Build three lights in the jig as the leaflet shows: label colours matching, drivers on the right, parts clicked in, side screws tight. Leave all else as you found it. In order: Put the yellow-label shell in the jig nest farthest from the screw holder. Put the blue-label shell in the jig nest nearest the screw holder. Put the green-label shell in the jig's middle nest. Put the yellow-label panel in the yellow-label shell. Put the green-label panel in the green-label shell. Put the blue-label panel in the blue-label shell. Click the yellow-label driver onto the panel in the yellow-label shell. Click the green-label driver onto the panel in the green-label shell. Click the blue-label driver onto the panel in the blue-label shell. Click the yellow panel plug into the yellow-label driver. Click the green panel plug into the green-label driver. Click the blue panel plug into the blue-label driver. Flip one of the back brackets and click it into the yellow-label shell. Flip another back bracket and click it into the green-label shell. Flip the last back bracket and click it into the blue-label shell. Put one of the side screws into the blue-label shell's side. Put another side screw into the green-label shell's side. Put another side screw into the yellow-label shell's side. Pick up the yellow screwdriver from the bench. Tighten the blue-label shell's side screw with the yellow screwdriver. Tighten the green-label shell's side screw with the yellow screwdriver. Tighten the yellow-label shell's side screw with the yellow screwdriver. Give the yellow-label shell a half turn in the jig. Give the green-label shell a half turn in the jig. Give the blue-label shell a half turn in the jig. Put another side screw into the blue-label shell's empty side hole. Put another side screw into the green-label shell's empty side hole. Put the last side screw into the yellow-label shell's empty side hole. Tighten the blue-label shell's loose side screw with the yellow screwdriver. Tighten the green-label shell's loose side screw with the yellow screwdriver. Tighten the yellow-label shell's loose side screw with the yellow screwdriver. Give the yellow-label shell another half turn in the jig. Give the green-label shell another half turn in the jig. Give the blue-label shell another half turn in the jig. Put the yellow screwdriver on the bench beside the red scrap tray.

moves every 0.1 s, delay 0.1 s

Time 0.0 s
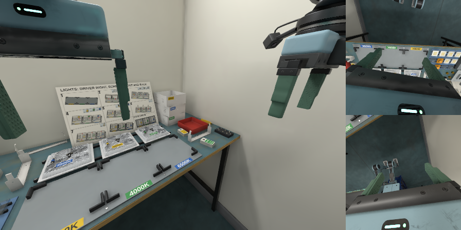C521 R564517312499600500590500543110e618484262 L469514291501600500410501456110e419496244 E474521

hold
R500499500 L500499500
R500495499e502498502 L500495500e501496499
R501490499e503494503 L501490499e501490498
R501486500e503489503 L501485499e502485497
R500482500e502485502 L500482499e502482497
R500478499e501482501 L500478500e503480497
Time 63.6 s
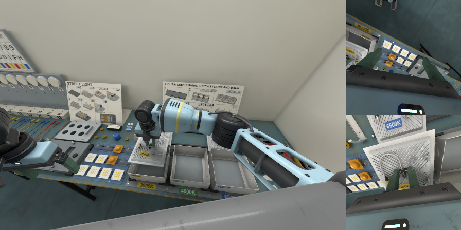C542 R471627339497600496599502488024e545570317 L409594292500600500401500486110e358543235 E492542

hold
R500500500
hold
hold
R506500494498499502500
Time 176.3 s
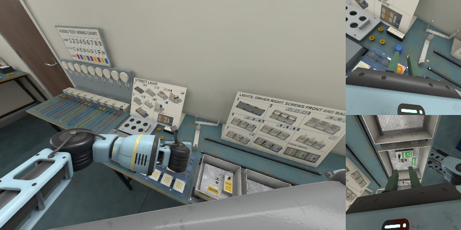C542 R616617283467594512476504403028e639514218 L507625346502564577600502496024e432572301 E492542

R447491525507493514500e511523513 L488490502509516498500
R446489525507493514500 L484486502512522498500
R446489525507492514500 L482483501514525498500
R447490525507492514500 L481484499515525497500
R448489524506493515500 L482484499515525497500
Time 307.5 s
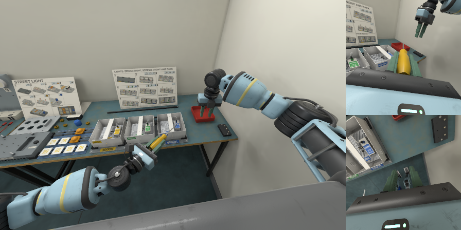C542 R547607375500600500600500498033e597559316 L488611337559504581581506441026e386595263 E492542

L514528491516483527500
L518535491515479528500
L519538493512477529500
L521540495509475530500
L522540498507475530500
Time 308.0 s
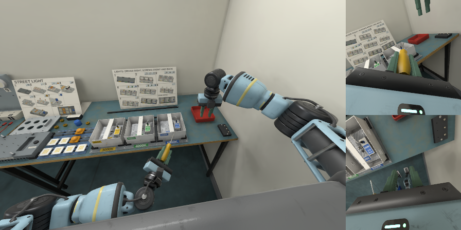C542 R547607375500600500600500498033e597559316 L497629333524503597573565480026e414612265 E492542

L520537501504478530500
L517532503501480531500
L513524503499485531500
L508515502497490528500
L503508502497496517500
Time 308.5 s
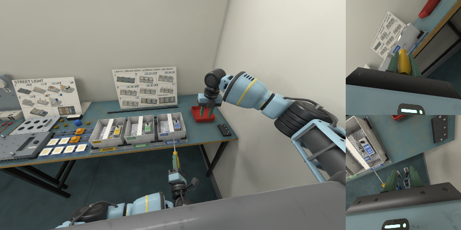C542 R547607375500600500600500498033e597559316 L505645333489500599532595504026e441618263 E492542

L501503501499499506500
hold
hold
hold
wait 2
L499501499503500478500e498501498
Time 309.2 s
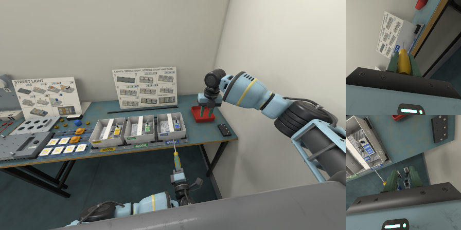C542 R547607375500600500600500498033e597559316 L506647334485500599517598503026e445618264 E492542

L498502498506501455500
L498502498508501447500
L499500500508500447500
L500500500507500446500
L500500500507500446500e502503492
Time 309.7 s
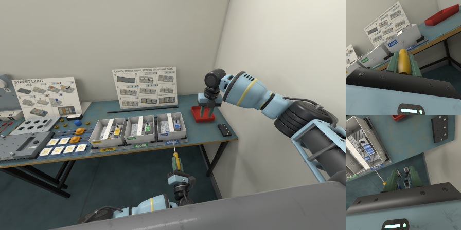C542 R547607375500600500600500498033e597559316 L505647333486500599584553512026e444621258 E492542

L499500500508500446500
L499500500508500446500
L500501499507500447500
L500500500507500446500
L501499500508500446500e502503495
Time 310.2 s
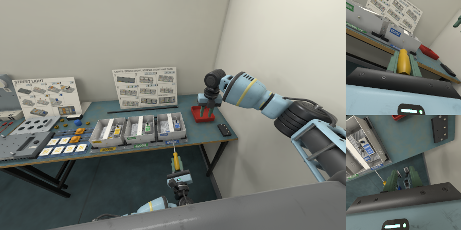C542 R547608375500600500600500498033e597559317 L505648333485500599589456513026e445623254 E492542

L500499500508500447500
L500500500506500454500
L500500500505500463500
L500500500504500475500
L500500500502500485500
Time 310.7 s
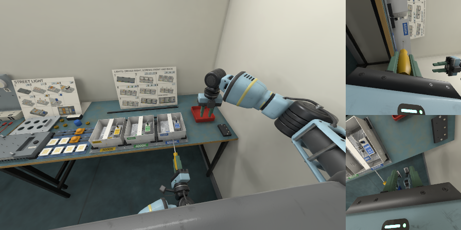C542 R547607375500600500600500498033e597559316 L505647333485500599531405504026e446624251 E492542

L500500500501500493500
hold
L500500500500500500500
hold
hold
L500500500503500478500
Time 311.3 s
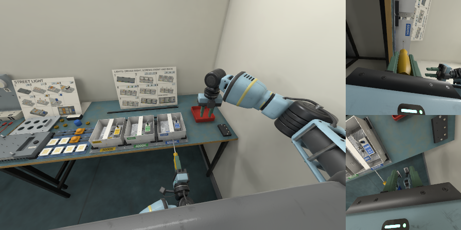C542 R547607375500600500600500498033e597559316 L505647333485500599517402502026e446624250 E492542

L500500500506500455500e501500497
L500500500507500447500
L500499500508500446500
L500501499508500446500
L500500500508500446500
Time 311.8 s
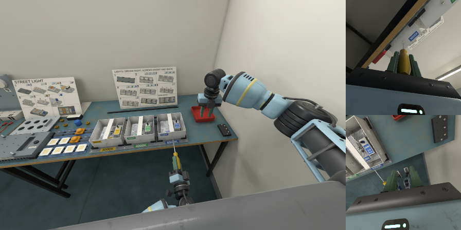C542 R547608375500600499600500498033e597559316 L505648333485500599431428490026e447625248 E492542

L500500500507500447500e500501497
L500500500507500447500
L500500500508500446500
L500500500508500446500e499500500
L500500500508500447500
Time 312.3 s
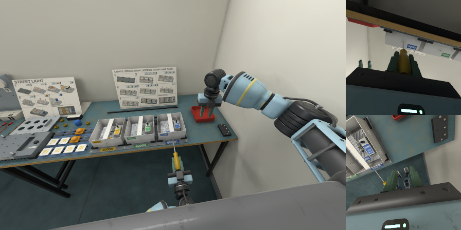C542 R547607375500600500600500498033e597559316 L505648333485501599403521485026e448625246 E492542

L500499500508500448500
L500500500507501454500e499500500
L500500500505501463500e496499505
L499500500503500475500
L500500500502500484500
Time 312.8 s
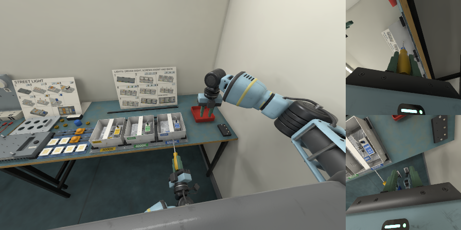C542 R547607375500600500600500498033e597559316 L505648333486500599442581492026e447625246 E492542

L500500500501500492500
hold
hold
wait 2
L499499505
L498499510
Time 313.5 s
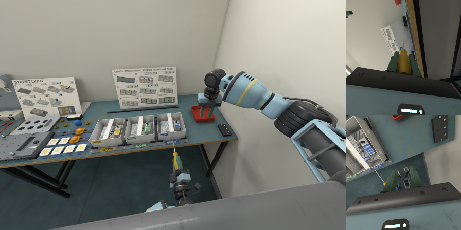C542 R547607375500600500600500498033e597559316 L505648333486501599451587492026e447625246 E492542

L498500510
L499500507
L500500506
L500500506
hold
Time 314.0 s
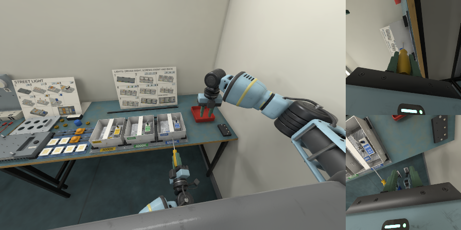C542 R547607375500600500600500498033e597559316 L505648338486500599451587493026e448625248 E492542

L499499503
hold
hold
L500500499
L500500497
hold
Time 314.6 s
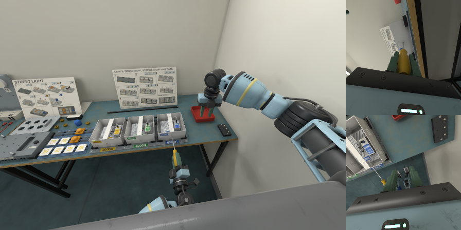C542 R547607375500600500600500498033e597559317 L505647338486501599451587492026e448625248 E492542

L499499501
L499499504
L499499506
hold
hold
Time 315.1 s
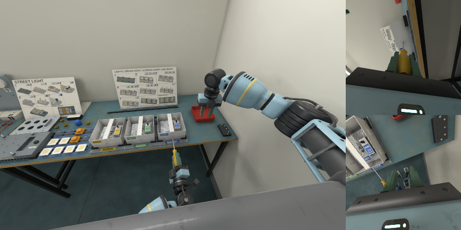C542 R547607375500600500600500498033e597559317 L504647338486500599451587493026e448625249 E492542

hold
L499500504497500524500
L499500505494500549500e497497509
L499500505492500558500e496497511
L499499505492500559500e496497509
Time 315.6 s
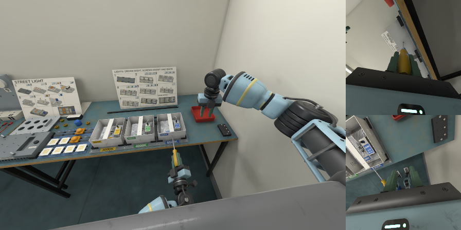C542 R547607375500600500600500498033e597559317 L504647338485500599424564489026e448624250 E492542

L499499504492501559500e497497508
L499499504491500559500e497496509
L499500504492500559500
L499500504492500559500
L499500504492500560500
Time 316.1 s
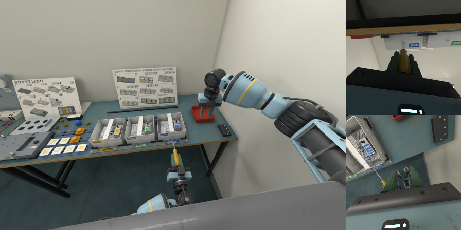C542 R547607375500600500600500498033e597559317 L504647338485501599409461487026e446623254 E492542

L499499504492500560500
L499499504492500560500e497495512
L499499504492500559500e498494514
L499499504492500559500e499494513
L499499504492500559500e499494512
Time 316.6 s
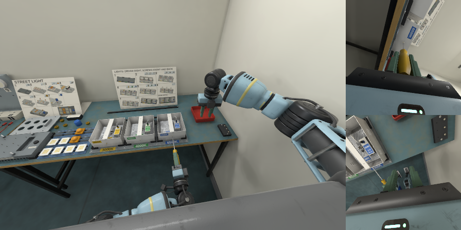C542 R547607375500600500600500498033e597559317 L504647338485501599494400500026e445621258 E492542

L499500504492500559500
L499500504492500560500
L500499504492500560500
L500499504492500559500e499492514
L499499504492501559500e499491515
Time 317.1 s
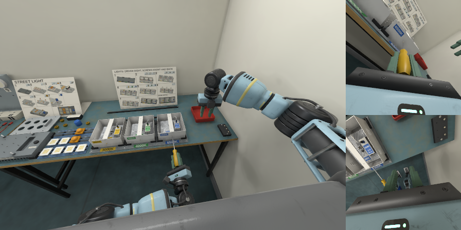C542 R547607375500600500600500498033e597559317 L504647338484500599590459514026e445618264 E492542

L499499504492501560500e499491514
L500499504492501559500e500491514
L500499504492501559500e501491515
L500500504492501559500e501491514
L500500504493501559500e501490514
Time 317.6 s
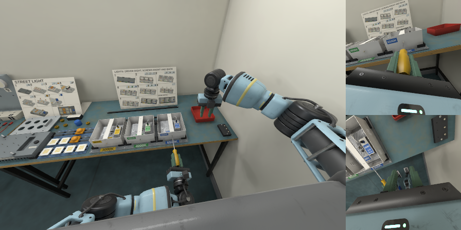C542 R547607375500600500600500498033e597559317 L504647338485500599583554513026e445615270 E492542

L500500504492501559500e502489515
L500499503492501555500
L501499500495501535500
L501500495499501510500
L502501489503500480500
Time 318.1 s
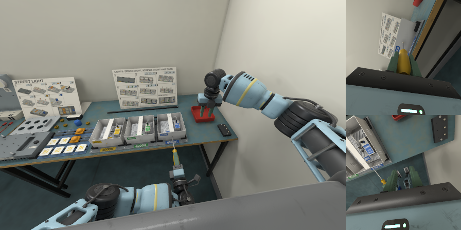C542 R547607375500600500600500498033e597559317 L504647338485500599504600501026e446610275 E492542

L502501487506500456500
L501500491508500446500
L500500497508500445500
L500500500508500445500e499507490
L500500500508500444500
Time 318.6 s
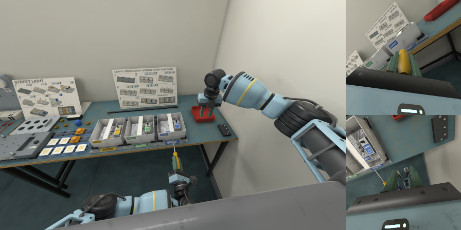C542 R547607375500600500600500498033e597559317 L505648334486500599570571510026e444615268 E492542

L500500500508500444500
L500500500508500444500
L500500500508500444500e501506490
L500500500508500445500
L500499500508500445500
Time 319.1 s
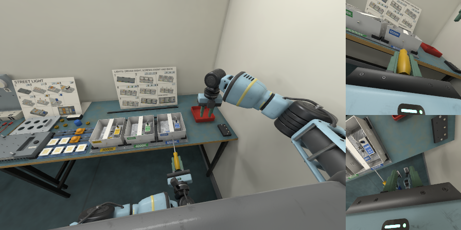C542 R547607375500600500600500498033e597559316 L505648334485500599595474514026e444619262 E492542

L500500499508500444500
L500500500508500444500e501504492
L500500500508500444500
L500499500508500444500
L500500500508500445500
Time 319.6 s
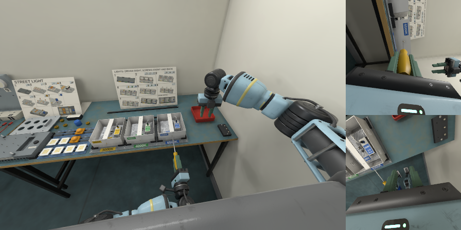C542 R547607375500600500600500498033e597559316 L505648334485500599524403504026e445622257 E492542

L500500500508500445500e500502494
L500500500508501444500
L500499500508500444500
L500500500507500445500
L500500500508501444500e501502494
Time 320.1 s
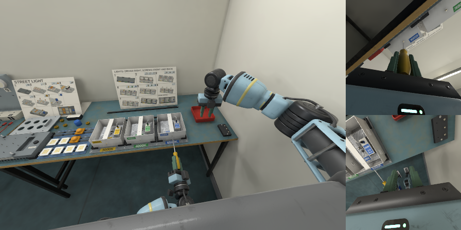C542 R547607375500600500600500498033e597559316 L505647334485500599429431489026e446623252 E492542

L500500500508500444500
L500500500508500444500
L500500499508500444500e501502495
L500500499508500445500
L500500500508500446500
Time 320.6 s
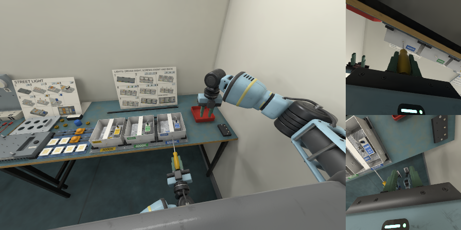C542 R547607375500600500600500498033e597559316 L505648334485500599405529486026e447625249 E492542

L500500500507500453500
L500500500505501462500
L500500500504501474500
L499500500502500485500
L500500500501500493500
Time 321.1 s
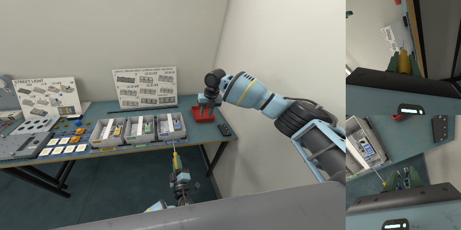C542 R547607375500600500600500498033e597559316 L505648334486500599453588493026e447625246 E492542

hold
hold
hold
hold
L499499505e500498507
L498499510
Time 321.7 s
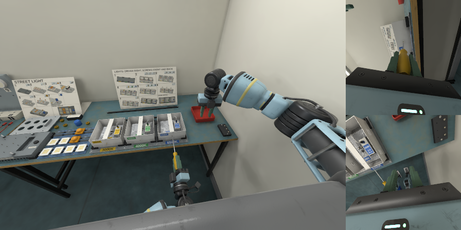C542 R547607375500600500600500498033e597559316 L505648334486500599459591494026e447626246 E492542

L498499510
L499500507
L500500506
L500500506
hold
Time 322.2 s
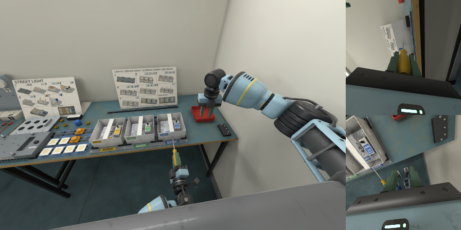C542 R547607375500600500600500498033e597559317 L505648338486500599459591494026e448624250 E492542

L499500504
hold
hold
L500500501
L500500498
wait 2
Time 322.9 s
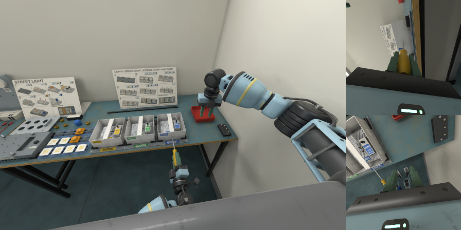C542 R547607375500600500600500498033e597559316 L504647338486500599459591494026e448624249 E492542

L499500503
L499500506
hold
hold
hold
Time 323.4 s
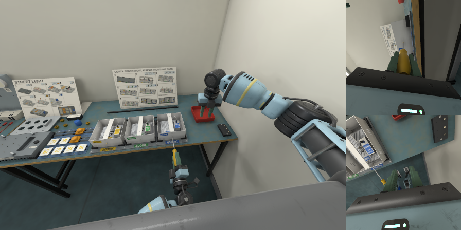C542 R547607375500600500600500498033e597559317 L504648338486500599459591494026e448624250 E492542

L499500504496500524500
L499500504493500549500
L499500505492500559500e497497509
L499500505492500560500e497497511
L499500505491500560500e496497510
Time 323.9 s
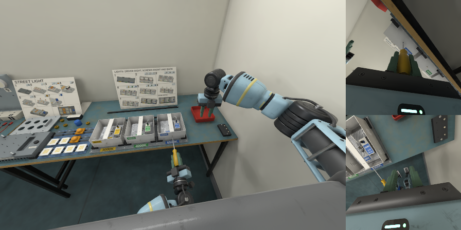C542 R547607375500600500600500498033e597559317 L504648338485500599411544487026e448624251 E492542

L499499504491500560500e497497509
L499500504491500560500e497496509
L499500504491500560500e497496509
L499500504491500560500e497496510
L499500504491501560500
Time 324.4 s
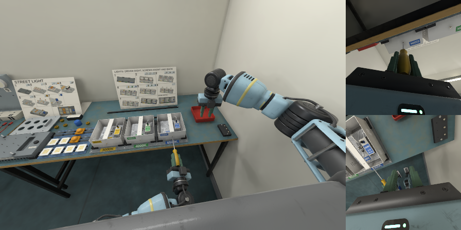C542 R547607375500600500600500498033e597559317 L504647338485500599422438488026e446622255 E492542

L499500504491501560500
L500500504492500560500
L500500504492500560500e499494512
L500500504491500560500e498493514
L499500504491500560500e497493513
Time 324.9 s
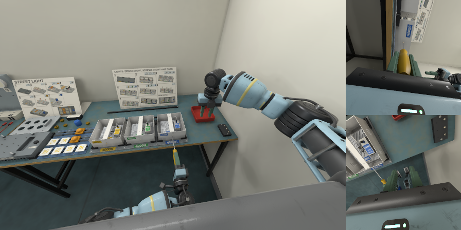C542 R547607375500600500600500498033e597559317 L504647338484500599532405505026e445620261 E492542

L499500504491501560500e498493512
L499500504491501561500e498493512
L500500504491500560500e499493513
L500500504492500560500e500493514
L500500504491501560500e499492514
